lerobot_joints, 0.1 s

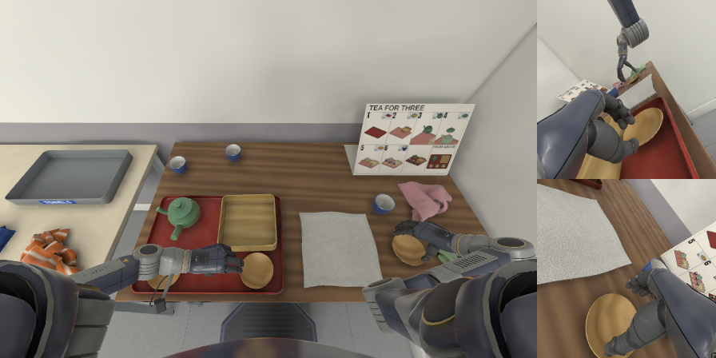R joints 51 19 22 77 31 -104 -100, 316 -474 55, 2 1 -100, 83 56 2, 90, tips 15 -6 125, 21 100 126, 4 99 125, -12 100 121, -28 98 106. L joints 90 61 -146 97 -33 41 50, 240 105 69, 6 -53 -85, -8 84 -53, 21, tips 15 -29 125, 24 -65 126, 7 -65 125, -10 -40 66, -21 -39 60. Torso joints 681. Base. Head 0 54. Camera 105 0 732, 58 0 -81, 0 -100 0
{"right_j1.pos": 51.2, "right_j2.pos": 19.3, "right_j3.pos": 21.6, "right_j4.pos": 77.4, "right_j5.pos": 31.0, "right_j6.pos": -104.3, "right_j7.pos": -99.9, "right_grip.pos": 94, "right_thumb_x.pos": 15.0, "right_thumb_y.pos": -5.8, "right_thumb_z.pos": 124.6, "right_index_x.pos": 21.1, "right_index_y.pos": 99.7, "right_index_z.pos": 125.6, "right_middle_x.pos": 4.0, "right_middle_y.pos": 99.3, "right_middle_z.pos": 125.3, "right_ring_x.pos": -12.4, "right_ring_y.pos": 99.8, "right_ring_z.pos": 121.3, "right_little_x.pos": -27.7, "right_little_y.pos": 98.2, "right_little_z.pos": 105.6, "left_j1.pos": 90.4, "left_j2.pos": 60.9, "left_j3.pos": -146.1, "left_j4.pos": 97.3, "left_j5.pos": -32.9, "left_j6.pos": 40.8, "left_j7.pos": 50.2, "left_grip.pos": 22, "left_thumb_x.pos": 15.3, "left_thumb_y.pos": -28.9, "left_thumb_z.pos": 124.7, "left_index_x.pos": 24.0, "left_index_y.pos": -64.6, "left_index_z.pos": 125.7, "left_middle_x.pos": 6.6, "left_middle_y.pos": -65.0, "left_middle_z.pos": 125.0, "left_ring_x.pos": -10.0, "left_ring_y.pos": -39.9, "left_ring_z.pos": 65.8, "left_little_x.pos": -21.5, "left_little_y.pos": -38.8, "left_little_z.pos": 59.6, "t1.pos": 680.5, "forward.pos": 0.0, "left.pos": 0.0, "turn_left.pos": 0.0, "pan.pos": -0.1, "tilt.pos": 54.5}

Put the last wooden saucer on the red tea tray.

{"right_j1.pos": 51.2, "right_j2.pos": 19.3, "right_j3.pos": 21.6, "right_j4.pos": 77.6, "right_j5.pos": 31.0, "right_j6.pos": -104.5, "right_j7.pos": -99.8, "right_grip.pos": 94, "right_thumb_x.pos": 15.2, "right_thumb_y.pos": -6.1, "right_thumb_z.pos": 124.5, "right_index_x.pos": 21.2, "right_index_y.pos": 99.6, "right_index_z.pos": 125.7, "right_middle_x.pos": 4.0, "right_middle_y.pos": 98.9, "right_middle_z.pos": 125.1, "right_ring_x.pos": -12.4, "right_ring_y.pos": 99.9, "right_ring_z.pos": 121.3, "right_little_x.pos": -27.6, "right_little_y.pos": 99.7, "right_little_z.pos": 104.7, "left_j1.pos": 91.2, "left_j2.pos": 61.9, "left_j3.pos": -145.6, "left_j4.pos": 99.0, "left_j5.pos": -33.9, "left_j6.pos": 40.9, "left_j7.pos": 51.7, "left_grip.pos": 22, "left_thumb_x.pos": 15.2, "left_thumb_y.pos": -29.0, "left_thumb_z.pos": 124.7, "left_index_x.pos": 23.9, "left_index_y.pos": -64.6, "left_index_z.pos": 125.7, "left_middle_x.pos": 6.5, "left_middle_y.pos": -64.6, "left_middle_z.pos": 125.0, "left_ring_x.pos": -10.1, "left_ring_y.pos": -40.0, "left_ring_z.pos": 65.1, "left_little_x.pos": -21.3, "left_little_y.pos": -38.8, "left_little_z.pos": 59.7, "t1.pos": 679.4, "forward.pos": -0.1, "left.pos": 0.1, "turn_left.pos": 0.0, "pan.pos": -0.1, "tilt.pos": 54.5}
